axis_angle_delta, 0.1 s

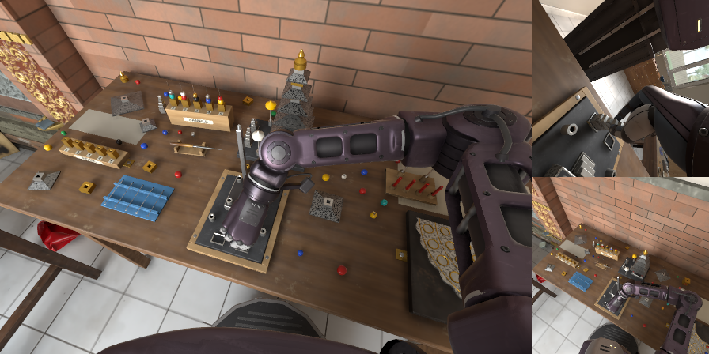R 278 79 866, 1 38 -93, -99 12 4, 1, tips 13 29 104, 13 47 105, 5 38 55, -8 35 49, -18 34 44. Base. Head 7 56. Camera 122 7 1322, 56 6 -83, 11 -99 0

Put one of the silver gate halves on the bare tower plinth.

position: -0.1 0.0 -0.6; rotation: -0.84 -0.54 -0.01 0.5; gripper: 0.0; thumb: 0.1 0.7 -0.2; index: 0.1 -0.7 -0.2; middle: 0.0 -0.1 0.0; ring: 0.0 0.0 0.0; little: 0.1 0.0 0.0
head: -0.1 0.0
